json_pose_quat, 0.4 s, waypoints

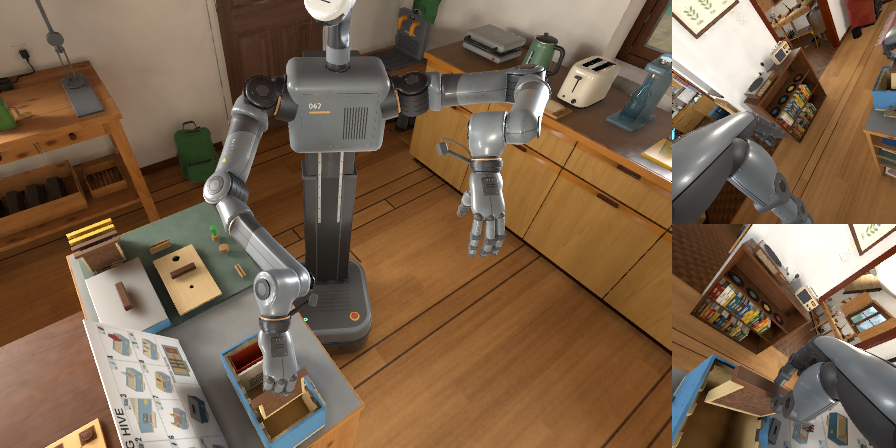R 783 -184 229, 17 -21 -96, 97 20 12, 3, tips 17 32 123, 25 59 125, 6 45 63, -14 43 56. L 557 252 443, 0 0 -100, -100 0 0, 96, tips 17 13 122, 29 -106 123, 6 -107 125, -18 -107 121. Base. Camera 1123 -123 1088, -68 9 -73, 9 100 3
{"right": {"position": [0.783, -0.184, 0.229], "rotation": [0.133, 0.634, 0.762, -0.030], "gripper": 0.003, "thumb": [0.017, 0.032, 0.123], "index": [0.025, 0.059, 0.125], "middle": [0.006, 0.045, 0.063], "ring": [-0.014, 0.043, 0.056]}, "left": {"position": [0.557, 0.252, 0.443], "rotation": [0.000, 0.707, -0.707, 0.000], "gripper": 0.096, "thumb": [0.017, 0.013, 0.122], "index": [0.029, -0.106, 0.123], "middle": [0.006, -0.107, 0.125], "ring": [-0.018, -0.107, 0.121]}, "base": [0.000, 0.000, 0.000]}

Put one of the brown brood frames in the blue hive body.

{"right": {"position": [0.783, -0.184, 0.171], "rotation": [0.151, 0.636, 0.757, 0.004], "gripper": 0.000, "thumb": [0.019, 0.041, 0.121], "index": [0.024, 0.051, 0.122], "ring": [-0.013, 0.042, 0.057]}}
